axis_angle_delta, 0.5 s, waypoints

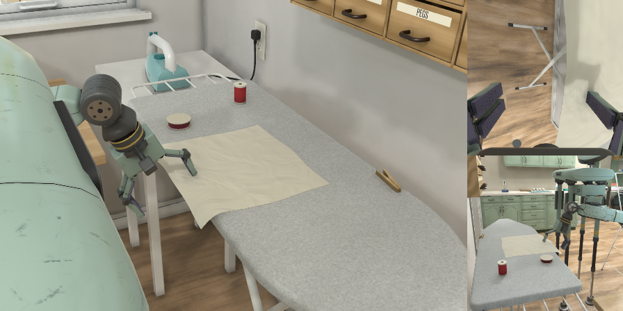R 504 -420 854, 0 -43 -90, 0 -90 43, 120. Camera -326 -158 1429, 78 -39 -49, -44 -90 1

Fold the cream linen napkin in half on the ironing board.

position: -4.8 -1.7 1.4; rotation: -1.00 0.00 0.01 5.7; gripper: 10.8
